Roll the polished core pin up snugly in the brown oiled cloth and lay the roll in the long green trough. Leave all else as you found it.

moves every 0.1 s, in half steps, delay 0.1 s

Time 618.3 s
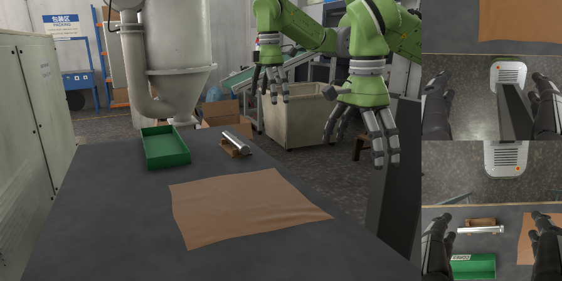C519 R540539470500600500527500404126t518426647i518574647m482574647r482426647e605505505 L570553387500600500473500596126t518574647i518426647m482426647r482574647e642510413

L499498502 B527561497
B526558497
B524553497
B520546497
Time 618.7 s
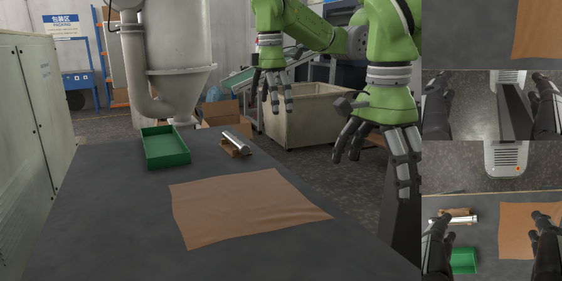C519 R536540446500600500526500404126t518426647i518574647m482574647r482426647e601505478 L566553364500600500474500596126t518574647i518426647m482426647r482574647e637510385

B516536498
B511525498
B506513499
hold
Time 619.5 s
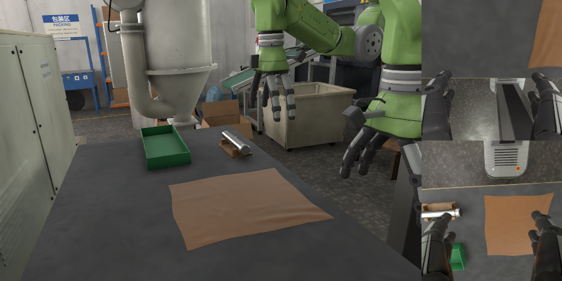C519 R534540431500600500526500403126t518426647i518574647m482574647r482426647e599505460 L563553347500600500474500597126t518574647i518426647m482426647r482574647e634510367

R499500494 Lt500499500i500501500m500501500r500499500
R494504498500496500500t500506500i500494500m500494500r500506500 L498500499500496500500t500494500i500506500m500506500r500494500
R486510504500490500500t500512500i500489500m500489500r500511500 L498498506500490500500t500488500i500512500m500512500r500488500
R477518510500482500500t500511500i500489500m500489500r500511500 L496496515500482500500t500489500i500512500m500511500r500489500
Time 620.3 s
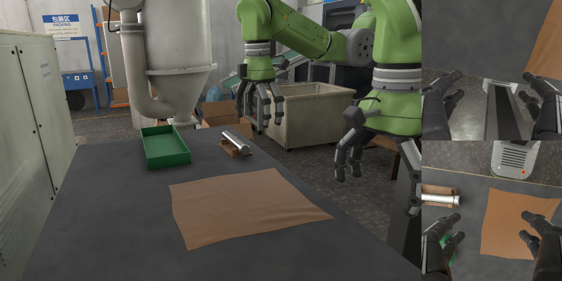C519 R525545432501600500546500411097t518442647i518555647m482555647r482445647e593507457 L560552350500600500455500589096t518558647i518445647m482445647r482555647e633511366

R446494513500460503500t500507500i500489500m500489500r500511500 L488496518500460500500t500493500i500511500m500511500r500489500
R451488517500460503500t500508500i500489500m500489500r500511500e461490492 L488496521500460500500t500492500i500511500m500511500r500489500
R459486523500460500500t500509500i500488500m500488500r500512500e465490495 L490496523500460500500t500492500i500505500m500504500r500496500
R471490533500460500500t500509500i500495500m500495500r500505500e476494501 L490494523502460501500t500491500i500504500m500504500r500496500
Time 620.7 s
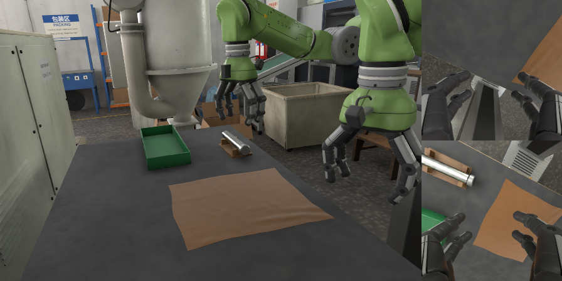C519 R514544434501600500567500426078t518449647i518543647m482543647r482457647e584505455 L558552353500600500434500575077t518550647i518457647m482457647r482543647e630513365

R483494540500460503500t500509500i500495500m500495500r500505500e491500505 L490494523502460501500t500491500e490496497
R496500548500460503500t500508500i500497500m500497500r500503500e503508510 L488496521500460500500t500497500i500511499m500511499r500489499e491490498
R505502555502460501500t500502499i500495499m500495499r500505499e510506510 L490496523500462500500t500499500i500501500m500502500r500498500e490490497
R510506559500460500500t500511498i500481496m500481496r500519496e511506511 L490496523500462500500t500496499i500504499m500505499r500495499e488496498
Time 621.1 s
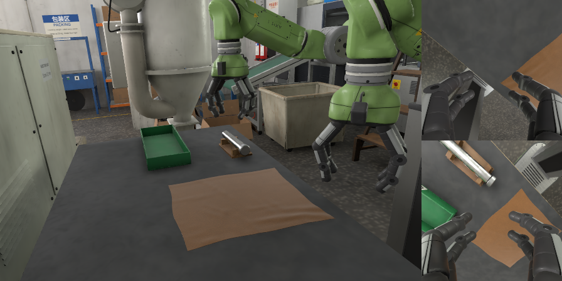C519 R510543443500600500587500451058t518461647i518535647m482535647r482465647e582505456 L555551358500600500413500550060t518541647i518464647m482464647r482536647e628513364

R510506559500458500500t500504500i500499500m500499500r500501500e513504510 L488496521500460500500t500498500i500496500m500496500r500504500e488498498
R508504557500458500500t500509500i500492499m500492499r500508499e511502509 L488496521500460500500t500499500e488496498
R508502557502460501500t500499501i500509502m500509502r500491502e510502510 L487496520502460501500e488498498
R508502557502460501500e508504509 L489496520502460501500e490496500
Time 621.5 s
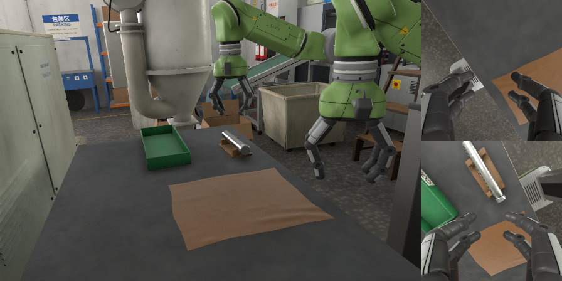C519 R511544455500600500598500479042t518469646i518527646m482527646r482473646e584505458 L552550363500600500403500524061t518539647i518462646m482462646r482538646e625512364

R510500559502460501500i500507501m500507501r500493501e505504509 L489496520500460500500e489496501
R510500559501460498500e504498508 L488494521500462500500
R509500556501460498500t500499500e501502508 L488496521500462500500e487498500
R507498552500462500500 L491496518500464500500e489498501
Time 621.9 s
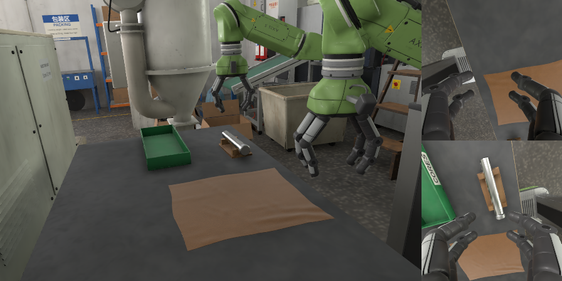C519 R512545467500600500600500507051t518467647i518534647m482534647r482466647e585506460 L549550367500600500400500496061t518539647i518461646m482461646r482539646e622511364

R506498543502468501500e502500504 L493496515500470500500e492496501
R506498531502478501500e499500504 L494496511502478501500
R505498519502486501500e498502503 L499498507502486501500
R504498511e499502502 L500498503
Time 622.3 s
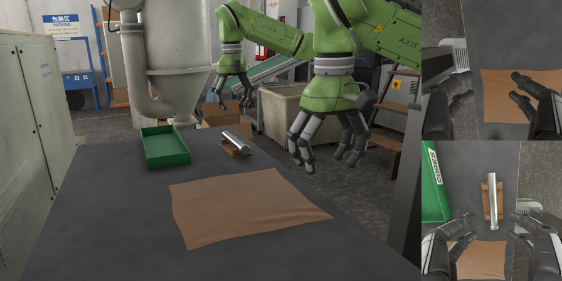C519 R513545476500600500596500527052t518466647i518534647m482534647r482466647e585506461 L547549370500600501403500476062t518539647i518461646m482461646r482539646e620511364

R503498502500498500500 L502498501500498500500
R503498500e500502500 Le503490500
Re498500499 Le503492500
L503500500
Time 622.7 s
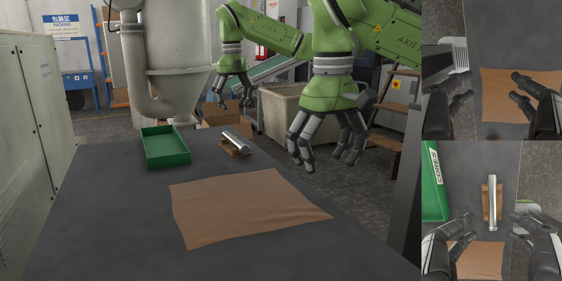C519 R513545476500600500596500529052t518466647i518534647m482534647r482466647e585506462 L547549370500600501403500474062t518539647i518461646m482461646r482539646e620511364

hold
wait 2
R503498500 L504498501
R504498501
hold
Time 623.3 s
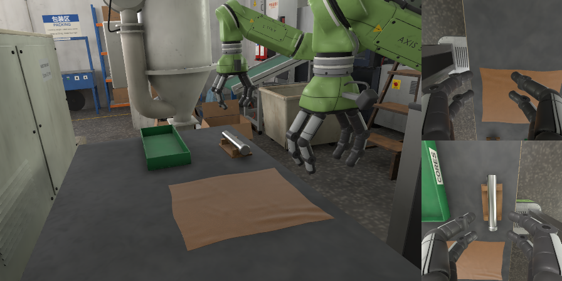C519 R513545476500600500596500529052t518466647i518534647m482534647r482466647e585506462 L547549370500600501403500474062t518539647i518461646m482461646r482539646e620510364

hold
R503498500
hold
R503504500e497504500 L503504500e500504500
R503516500e497516500 L503516500e500516500
R503534500e500530500 L503534500e503530500
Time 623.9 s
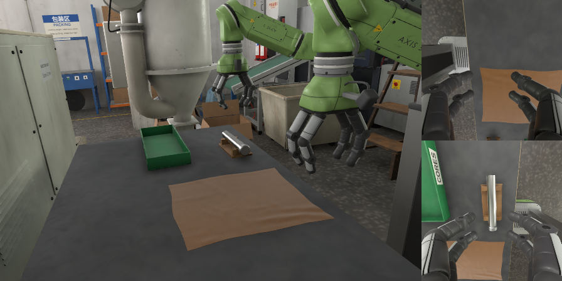C519 R514544477500600500596500529052t518466647i518534647m482534647r482466647e585506462 L547549370500600501403500474062t518539647i518461646m482461646r482539646e620511364

R503542500e500538500 L503542500e503538500
R501542498e500542500 L503544500e503542500
R501538498e500542500 L501540498e500542500
R503538500e500540500 L501538498e500540500
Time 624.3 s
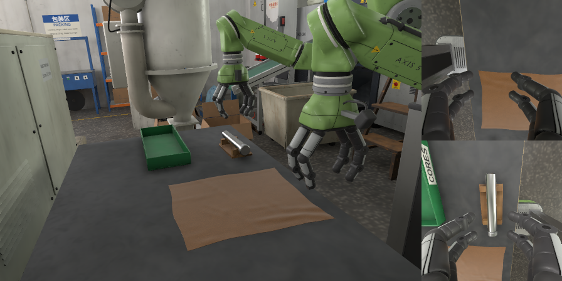C519 R514553477500600500596500529052t518466647i518534647m482534647r482466647e586514462 L547558370500600501403500474062t518539647i518461646m482461646r482539646e621518364

R503528500e497532500 L503528500e497534500
R503514500e497520500 Le497520500
hold
hold
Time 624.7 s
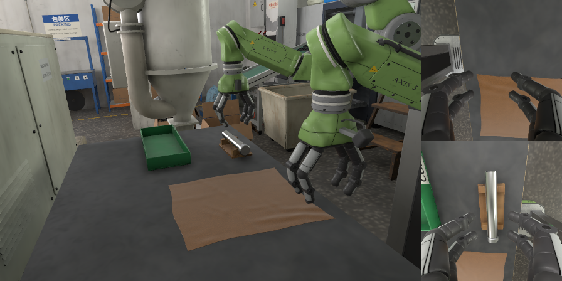C519 R514559476500600500596500529052t518466647i518534647m482534647r482466647e585521462 L547564370500600501403500474062t518539647i518461646m482461646r482539646e620525364

hold
hold
R502510501t500503500i500497500m500497500r500503500
R502524501t500505500i500492499m500492499r500508499
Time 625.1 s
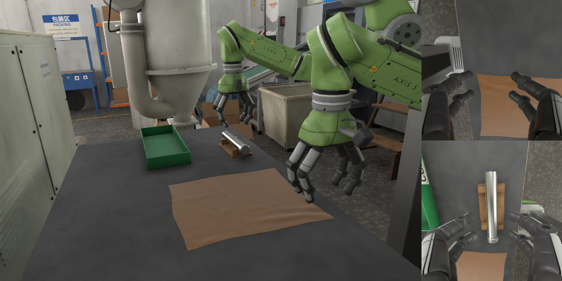C519 R514559476500600500596500529052t518466647i518534647m482534647r482466647e585521462 L547564370500600501403500474062t518539647i518461646m482461646r482539646e620525364

R500540500t500502500i500498500m500498500r500502500
R500548500t500506499i500492498m500492498r500508498
R501548498t500499500i500502500m500502500r500498500
R503542500t500499500
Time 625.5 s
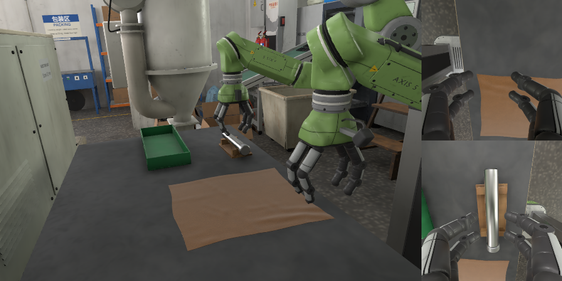C519 R513568477500600500596500529040t518472646i518527646m482527646r482473646e586525462 L547564370500600501403500474062t518539647i518461646m482461646r482539646e620525364

R503538500
R502532501
R503524500
R503514500
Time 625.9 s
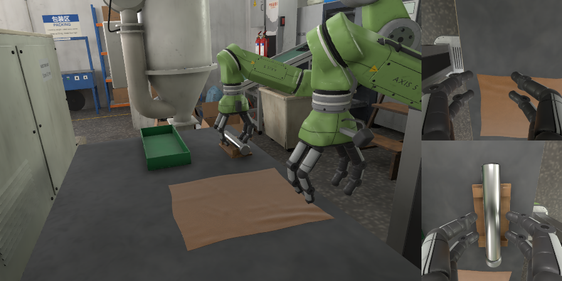C519 R513575477500600500596500529045t518470646i518531646m482531646r482469646e587530461 L547564370500600501403500474062t518539647i518461646m482461646r482539646e620525364

hold
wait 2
Rt500505500i500495500m500495500r500505500
Rt500511500i500489500m500489500r500511500
Rt500511500i500489500m500489500r500511500
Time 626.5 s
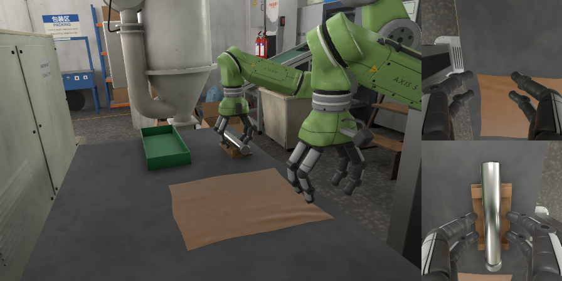C519 R513577477500600500596500529044t518471646i518530646m482530646r482470646e587531461 L547564370500600501403500474062t518539647i518461646m482461646r482539646e620525364

Rt500504500i500496500m500496500r500504500
Rt500507498i500490497m500490497r500510497
Rt500516493i500476490m500476490r500523490
Rt500525488i500464481m500463481r500535481
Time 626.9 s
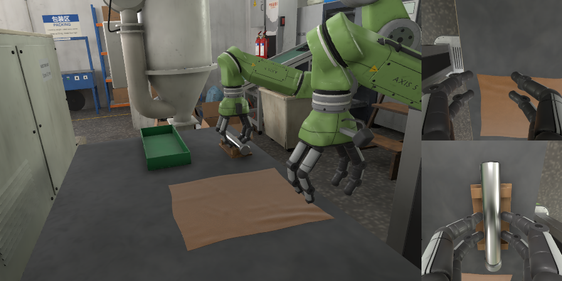C519 R514577477500600500596500529025t518480646i518521646m482522646r482480646e587531461 L547564370500600501403500474062t518539647i518461646m482461646r482539646e620525364

Rt500525488i500464481m500464481r500535481
R500494500
R500486500t500524488
R501474498
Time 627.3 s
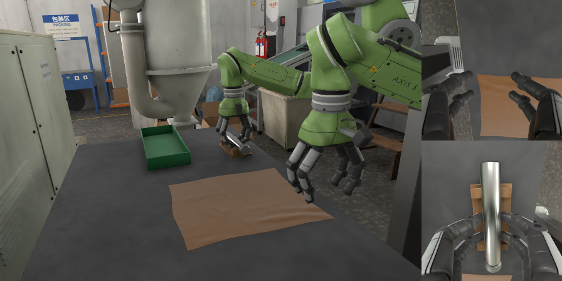C519 R513577477500600500596500529021t518482645i518519645m482519645r482482645e587531461 L547564370500600501403500474062t518539647i518461646m482461646r482539646e620525364

R501458498
R503450500
R503442500
R504450498
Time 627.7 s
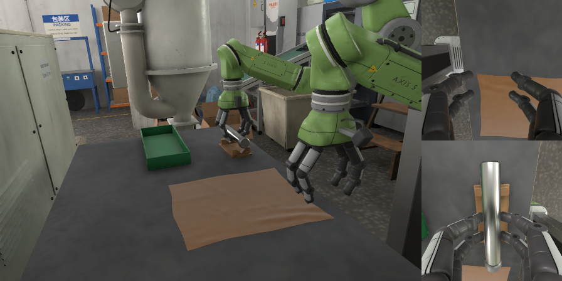C519 R513570477500600500596500529021t518482645i518519645m482519645r482482645e587528461 L547564371500600501403500474062t518539647i518461646m482461646r482539646e620525364

R501462498
R501478498
hold
hold
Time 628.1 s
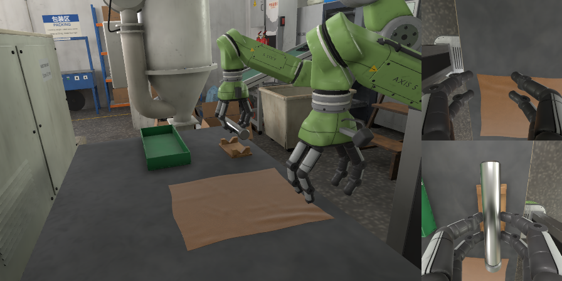C519 R513564477500600500596500529021t518482645i518519645m482519645r482482645e586524462 L547564370500600501403500474062t518539647i518461646m482461646r482539646e620525364

hold
hold
R504494482
R504494462
R505496433
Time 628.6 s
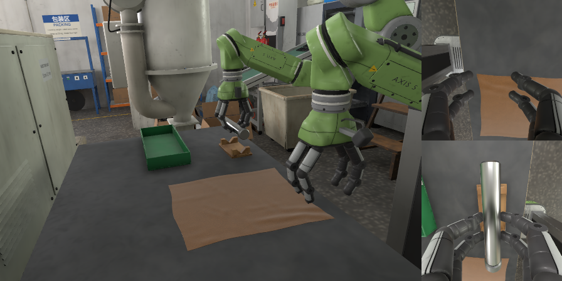C519 R513564476500600500596500529021t518482645i518519645m482519645r482482645e586524461 L547564371500600501403500474062t518539647i518461646m482461646r482539646e620525364

R505496410
R506498395
R506498390
R505498387
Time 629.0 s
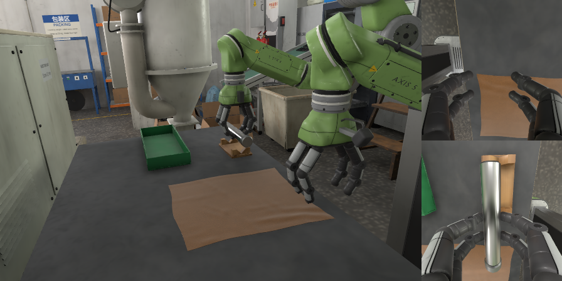C519 R514565459500600501596500529021t518482645i518519645m482519645r482482645e588526459 L547564370500600501403500474062t518539647i518461646m482461646r482539646e620525364

R505498387
R505498387498502499500
R505498387
R505498387
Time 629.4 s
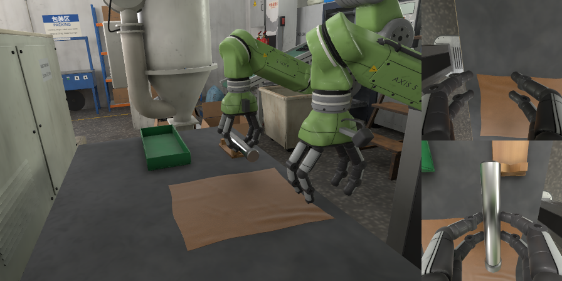C519 R515566436500600501596499529021t518482645i518519645m482519645r482482645e585528455 L547564370500600501403500474062t518539647i518461646m482461646r482539646e620525364

R506500390
R504508396
R505518404
R504530421
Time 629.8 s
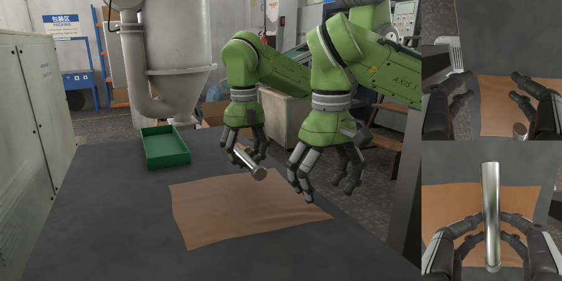C519 R516568413501600501596499528021t518482645i518519645m482519645r482482645e579530449 L547564370500600501403500474062t518539647i518461646m482461646r482539646e620525364

R503540441
R501540463
R502534481
R501522493
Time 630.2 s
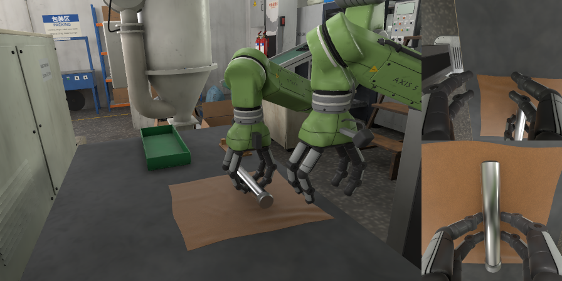C519 R516577400501600501596499528021t518482645i518519645m482519645r482482645e576535443 L547564370500600501403500474062t518539647i518461646m482461646r482539646e621525364

R502516501t500518492i500472487m500472487r500526488
R500506503t500506498i500490497m500490497r500510497
Rt500499500i500501500m500500501r500499500
R502500501t500499500i500501500m500501500r500499500
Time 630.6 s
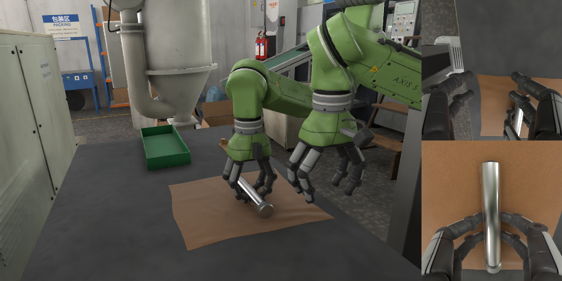C519 R516581399501600500596499528022t518482645i518519646m482520646r482481645e576537443 L547564370500600501403500474062t518539647i518461646m482461646r482539646e621525364

Rt500499500i500501500m500501500r500499500
Rt500498500i500501500m500502500r500498500
Rt500494500i500505500m500505500r500494500
Rt500493501i500507500m500506500r500493501
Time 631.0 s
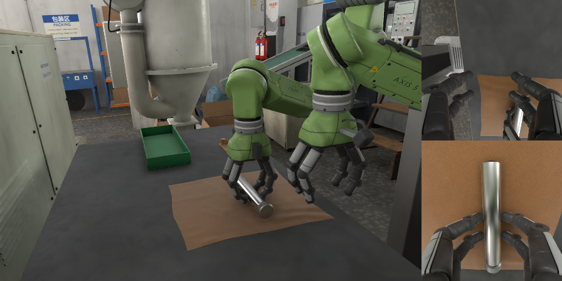C519 R516581399501600500596499528027t518479646i518522646m482522646r482479645e576537443 L547564370500600501403500474062t518539647i518461646m482461646r482539646e620525364

Ri500505500
hold
R502498501t500497500i500503500m500503500r500497500
R502490501t500492500i500508500m500508500r500492500
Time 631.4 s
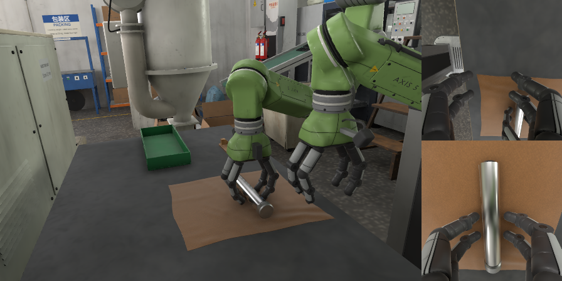C519 R516581399501600500596499528039t518473647i518528646m482528646r482473646e576537443 L547564370500600501403500474062t518539647i518461646m482461646r482539646e620525364

R502480501t500489500i500511500m500510500r500489500
R503464502
R505454509m500505500
R513458528502502501500
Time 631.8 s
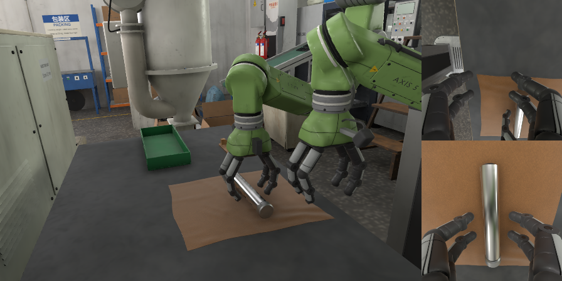C519 R516577399500600500596500528059t518463647i518537646m482537646r482463646e576535443 L547564370500600501403500474062t518539647i518461646m482461646r482539646e620525364

R521470547
R531484570502502504500
R537494585 L500500503
R541500593503502502500 L502506507499500502500
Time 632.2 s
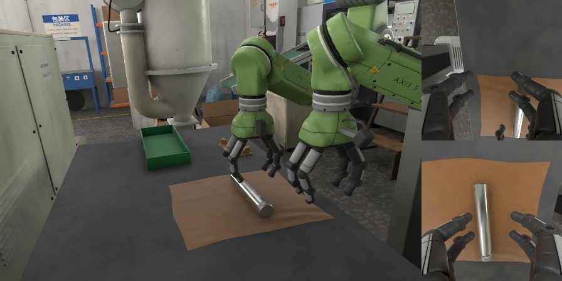C519 R520570408499600501596501527062t518461647i518539646m482539646r482461646e581533448 L547564370500600501403500474062t518539647i518461646m482461646r482539646e620525364

R540500595503502502500 L504514514496500502500
R539500592 L505522519495500503500
R537500583503502502500 L505526522493500505500
R529502564 L505524519493500505500
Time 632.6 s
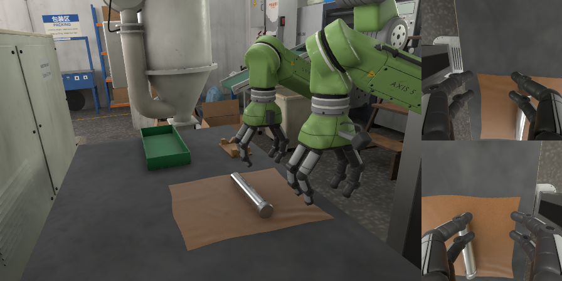C519 R528570427496600501596503526062t518461647i518539646m482539646r482461646e595534458 L548566373499600499403499474062t518539647i518461646m482461646r482539646e621527364

R519502543 L505518517
R510502523502500501500 L503510510499500502500
hold
hold
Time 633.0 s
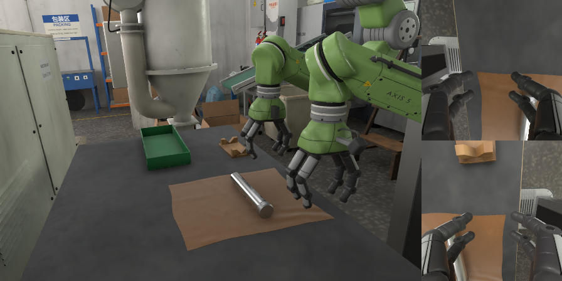C519 R532570437495600502597504526062t518461647i518539646m482539646r482461646e603534461 L548570376497600495403496474062t518539647i518461646m482461646r482539646e622530364

hold
hold
R503510500 L502510501
R502522501 L502522501
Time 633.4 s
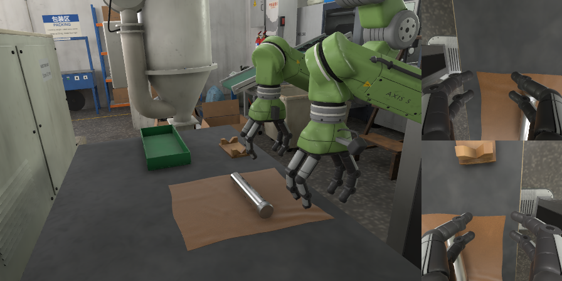C519 R532571437495600502597504526062t518461647i518539646m482539646r482461646e603534461 L548570376497600495403496474062t518539647i518461646m482461646r482539646e622530364

R502532501 L500534503
R499538502 L500540503
R502536501 L500536500
R502526501 L500526500
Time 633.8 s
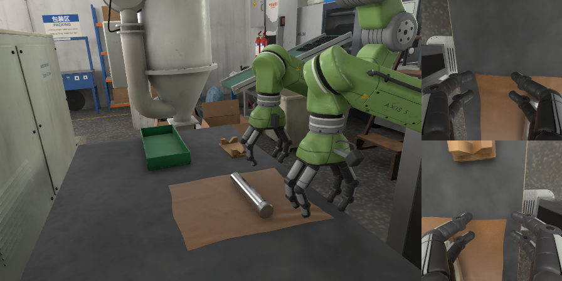C519 R532577437495600502597504526062t518461647i518539646m482539646r482461646e604537461 L548577376497600495403496474062t518539647i518461646m482461646r482539646e623533364

R502516501 L502516501
R502510501 L503510500
hold
R503502500
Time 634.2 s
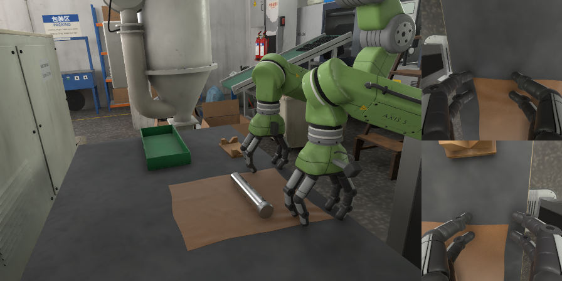C519 R531581438495600502597504526062t518461647i518539646m482539646r482461646e604539462 L548581377497600495403496474062t518539647i518461646m482461646r482539646e623535364

hold
Rm500501501
Rt500502500i500497501m500498501r500502501 Lt500497500i500502500m500503501r500497500
R497502498t500504500i500495500m500495500r500505500 L500502500i500505500m500505500r500495500
R492502497t500507499i500490499m500489499r500511499 L498504499t500493499i500511499m500511499r500490499
R490504497t500510499i500487498m500484498r500514498 L495504496t500490498i500514498m500515498r500486498
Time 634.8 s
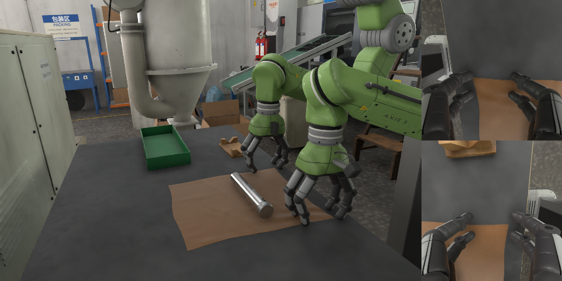C519 R531581438495600502597504526058t518463647i518537647m482539646r482463647e604539461 L548581376497600496403496474058t518537647i518463646m482461646r482537646e623535364

R488502498t500507499i500491499m500488499r500509499 L492504497t500493499i500509499m500513499r500491499
R487500497t500509499i500489498m500487498r500511498 L491502498t500491499i500510498m500514498r500489498
R488500496t500500501i500502502m500501502r500498502 Lt500495500i500506500m500509500r500494500
R491500495t500499501i500504502m500504502r500496502 L496500499t500493499i500509498m500511498r500492498
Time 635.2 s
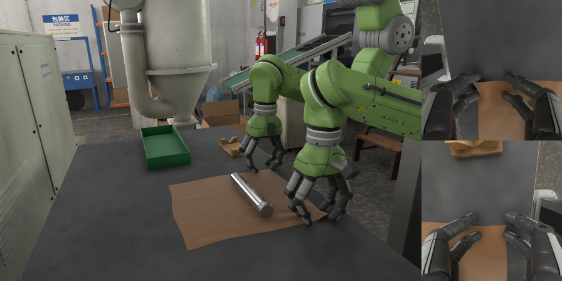C519 R529581437495600502597504526036t518473645i518524645m482524645r482476645e602539461 L547581376497600496403496475035t518527645i518476645m482473645r482524645e622535364

R492500497t500500501i500502502m500502502r500497502 L496498499t500501501i500496502m500497502r500504502
R491502498t500503500i500495499m500497500r500505499 L496500499
R491502498t500506498i500489497m500490498r500511497 L497500498
Rt500501500i500501500m500498500r500499500 Lt500501501
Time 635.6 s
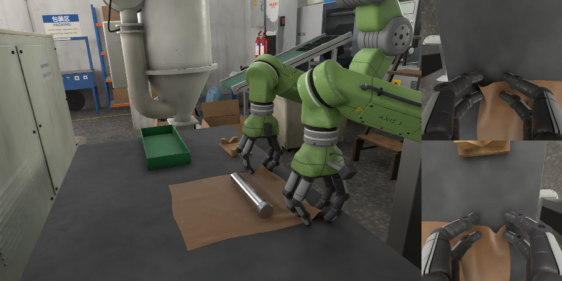C519 R527581436495600502597504526035t518474646i518525647m482528646r482475647e600539460 L545581376497600495403496474031t518524646i518477646m482478645r482523646e621536364

R496502499t500499501i500504501m500500501r500496501 Lm500495501
Lm500495501
Rt500502500i500498500m500499501r500502500 Lt500497500i500502500m500499501r500498500
R503502500t500505500i500496500m500496501r500505500 Lt500495500i500505500m500502501r500495500
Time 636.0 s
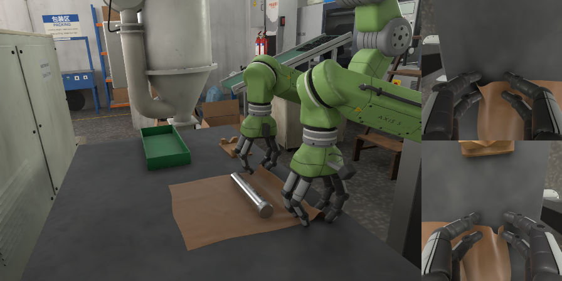C519 R526581436495600502597504526034t518475647i518525646m482524646r482476647e599539460 L545581376497600496403496474034t518525647i518475646m482477645r482525646e621535364

Rt500505500i500496500 Lt500495500
Rt500505500i500496500m500496500r500505500 Lt500495500i500505500m500503501r500495500
Rt500505500i500496500m500495500r500505500 L498502499t500495500i500505500m500503501r500495500
Rt500505500i500496500m500495500r500505500 Lt500495500i500505500m500504501r500495500
